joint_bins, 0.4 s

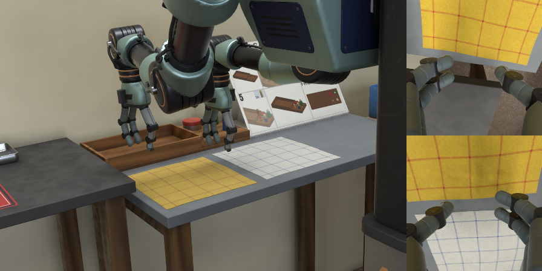R joints 39 -15 55 -12 -94 9, 608 -101 77, 1 0 -100, 100 -1 1, 51, tips 0 -35 146, 12 33 147, -12 34 146. L joints 41 -13 62 -7 -103 15, 610 114 123, -1 -5 -100, -99 -14 1, 51, tips 0 35 146, 12 -33 147, -12 -33 147. Torso joints 787. Base. Camera -564 631 510, 83 -48 -29, -52 -85 -5

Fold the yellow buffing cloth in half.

132 126 119 128 132 129 104 128 128 128 128 128 128 128 128 128 128 123 102 116 154 109 104 128 128 128 128 128 128 128 128 128 128 128 128 128
